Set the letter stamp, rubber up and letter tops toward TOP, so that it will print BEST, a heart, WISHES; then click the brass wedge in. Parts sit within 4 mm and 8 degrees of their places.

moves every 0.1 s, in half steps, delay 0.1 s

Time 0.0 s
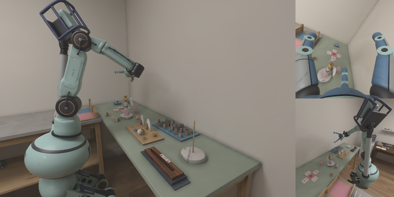C513 R460512548460507591592502540142t500418647i571541647m429541647e410467475

hold
B502498500
B506491500
B511483500
B515476500
B518471500
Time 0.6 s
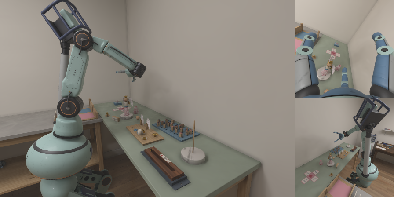C513 R465512545460507591592502540142t500418647i571541647m429541647e414467473

B520469500
B519470500
B516475500
B512482500
B507490500
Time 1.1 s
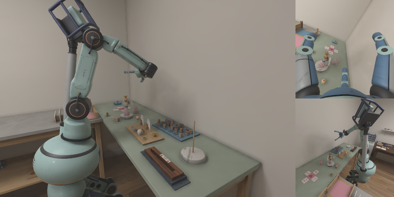C513 R481512536460507591592502540142t500418647i571541647m429541647e430467464

hold
hold
hold
hold
hold
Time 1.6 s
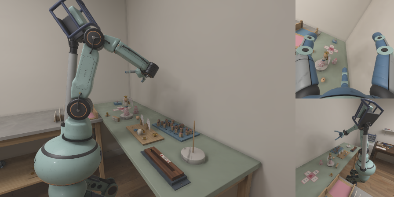C513 R482512536460507591592502540142t500418647i571541647m429541647e432467462

hold
hold
R500504500
R500516500e500516500
R500534500e501534502
R500546500e503544501
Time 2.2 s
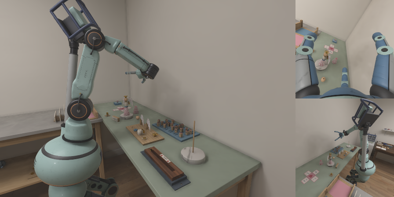C513 R482514536460507591592502540142t500418647i571541647m429541647e433468463

R500550500e504544503
R503548501e504542503
R500536500e498540501
R497518499e493528499
hold
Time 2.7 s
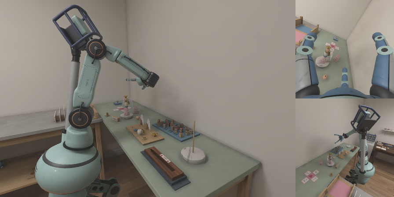C513 R482527536460507591592502540142t500418647i571541647m429541647e433479463

hold
hold
hold
R500502500
R499512503495496498500
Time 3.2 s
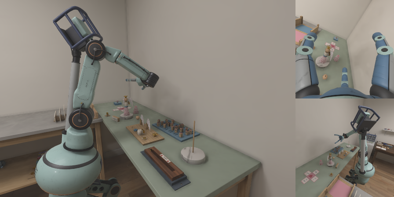C513 R482527536460507591592502540142t500418647i571541647m429541647e432481463

R495528504486492494500
R495552507476486487500
R494574505464480482500
R500598500450472471500
R509610491443464461500t500505500i495497500m505497500
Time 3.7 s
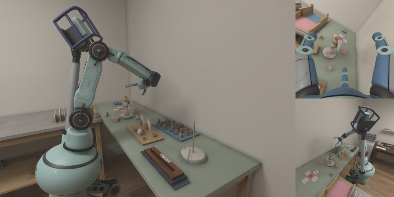C513 R481541537451531582586502551142t500418647i571541647m429541647e436482464

R523606482445464456500t500512500i490494500m510494500
R538592477450464453500i490494500m510494500
R556582473453464449500t500510499i491495499m509495499
R572578474455462444500t500506500i491495500m509495500
R587572482459460442500t500505500i490495500m510495500
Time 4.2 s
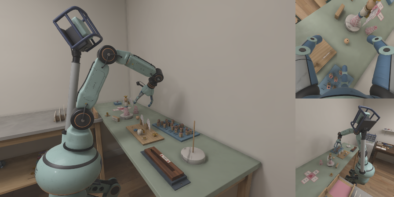C513 R489566531454578542567500574122t500431647i560534647m440534647e444486470

R598566490462458441500t500505500i490494500m510494500
R593554499469462446500t500507500i490494500m510494500
R578538504478470455500t500508500i490494500m510494500
R554524507487478469500t500508500i490494500m510494500
R532514507493486481500t500508500i490494500m510494500
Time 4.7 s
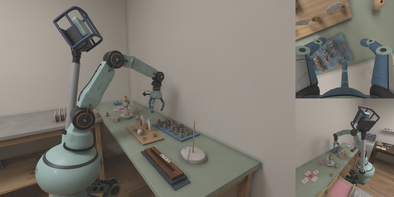C513 R515583528494600503535500594090t500442647i544525647m456525647e451492479

R517506503496494491500t500508500i490494500m510494500
Rt500509500i489494500m511494500
R499502498499500498500t500510500i489494500m511494500
Rt500512500i489494500m511494500
R498500501t500512500i489494500m511494500
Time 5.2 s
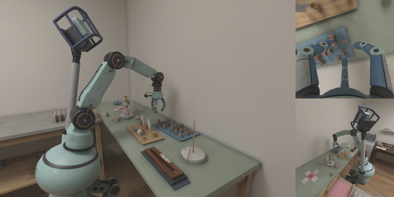C513 R519585528500600500531500595062t500454647i530518647m470518647e452493481

Rt500512500i495497500m505497500
Rt500512500i495497500m505497500
Rt500512500
Rt500505498i492495497m508495497
Rt500518492i475485485m525485485
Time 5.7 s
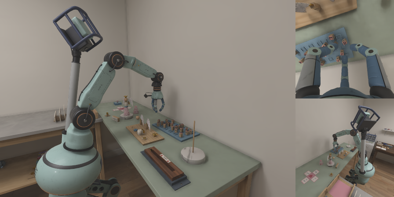C513 R519585529500600500531500595032t500474647i520512647m480512647e452493481

R502504499t500506498i492495497m508495497
R504512500t500518493i482490489m518490489
R507526501500498500500t500493504i509506506m491506506
R512538501500494500500t500493504i512508506m488508506
R512540501
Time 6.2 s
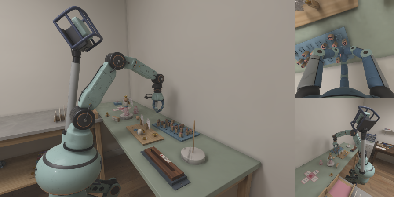C513 R520589529500600500530500595006t500485643i508504642m492504642e453494482

R509528500500496500500
R504514500
R503504501
R500502500
hold
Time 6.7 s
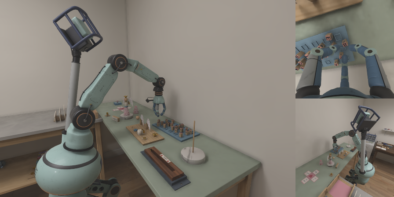C513 R522594529500600500528500596027t500478646i518510647m482510647e456497484

R500500500
R500506500
R500518500
R500528500
R500530500
R500530500
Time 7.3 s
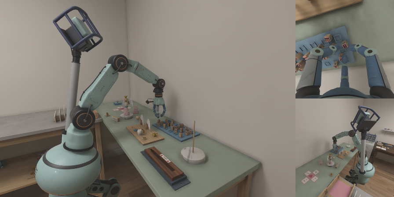C513 R522597529500600500528500596027t500478646i518511647m482510647e457498484

R500528500
R500524500
R500520500
R500514500
hold
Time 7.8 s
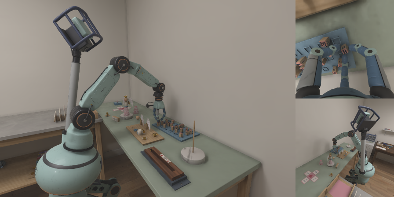C513 R522604529500600500528500596027t500478646i518511647m482510647e459500486

hold
Rt500504500i496498500m504498500
hold
Rt500505500i496497500m505498500
Rt500505500i495497500m505497500
Rt500505500
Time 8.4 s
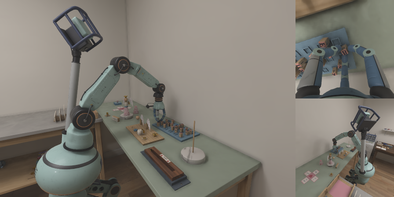C513 R522605529500600500528500596019t500482646i515509647m485509647e459500486

Rt500501499i498499498m503498498
Rt500503498i495497497m506496496
Rt500502498i497498498m504497497
Ri498499499
hold
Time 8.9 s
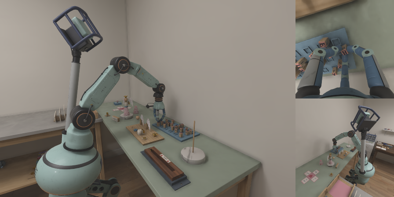C513 R522605529500600500528500596015t500483646i513507646m487508646e459500486

hold
R500488500
R500474500502500499500
R499454498505500493500
R498438492509500487500
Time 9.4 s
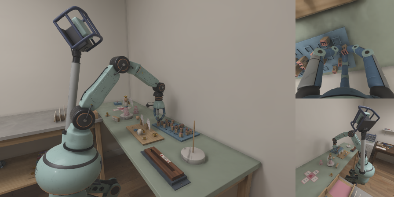C513 R522602529500600500528500596016t500483646i513507646m487508646e458499485

R498430463516500474500
R499434429522502463500t500503499m502496498
R496454402521504456500
R498478387517506458500
R500494382510506466500
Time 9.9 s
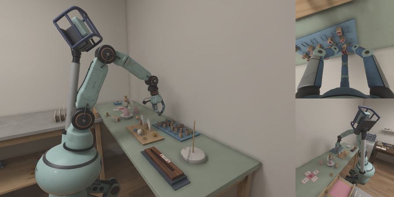C513 R522587519523596514526480594016t500483646i513507646m486508646e439484470

R500500382499508476500t500504498i498498499m504497498
R502502381494510487500i497498499
R506500384491510495500m504496498
R507500381489510496500
R505502382488510495500
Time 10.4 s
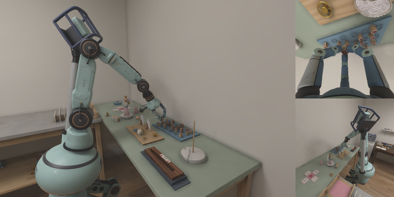C513 R523585483547587514527471592015t500483646i513507646m486508646e425479461

R503502383488510495500
R505502382487510495500
R507502381486510498500
R507502383487510500500
R507502381487510502500
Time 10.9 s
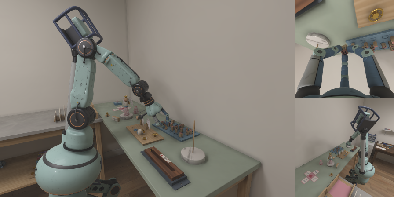C513 R524585451552586500534479592015t500483646i512507646m486508646e424479461

R506502379487510502500
R507504381487510502500
R507504383488510503500
R507504383489510514500
R510504384492512529500
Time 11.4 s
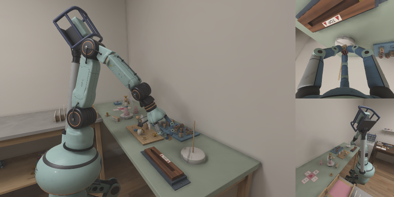C513 R526585419550586487542489590015t500483646i512507646m486508646e432480458

R514518391498512550500t500505498i498498499
R514532397501514571500
R512544425502514577500
R508548456501512571500
R505540482501510553500
